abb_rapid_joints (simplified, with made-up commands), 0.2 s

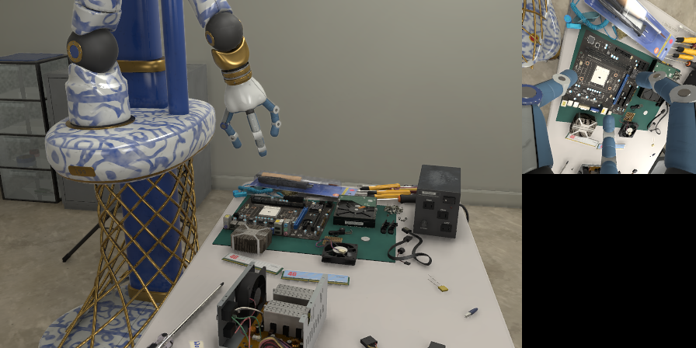R joints -71 20 5 128 34 28 -36, 84 390 171, -25 20 -95, 17 97 16, 79, tips 0 -52 147, 40 22 147, -40 22 147. Torso joints 469. Camera 1198 653 497, -92 -21 -33, -22 98 -1
MoveAbsJ [-71.0,20.1,5.1,128.4,34.4,27.8,-36.0], v10, fine, tool0;
g_MoveTo 79.4;
Set_thumb [0.0,-52.0,147.0];
Set_index [39.8,22.5,146.6];
Set_middle [-39.5,22.4,146.5];
Set_torso [468.7];

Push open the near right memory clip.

MoveAbsJ [-86.5,24.2,-3.3,123.0,19.6,29.1,-16.4], v400, fine, tool0;
g_MoveTo 89.2;
Set_thumb [0.0,-52.5,147.1];
Set_index [45.8,26.5,146.8];
Set_middle [-45.6,26.5,146.8];
